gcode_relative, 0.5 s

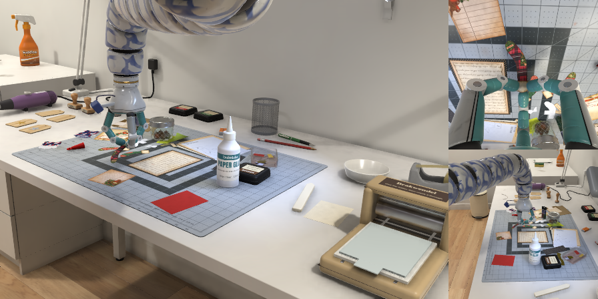R 616 380 35, 0 0 -100, 48 88 0, 12, tips 0 -16 133, 12 8 133, -10 6 132. Camera -127 -500 415, 75 58 -32, 62 -78 3

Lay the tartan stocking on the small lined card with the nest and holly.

G91 G1 X-0.1 Y0.0 Z0.7 A0.0 B0.0 C0.0 S10.2
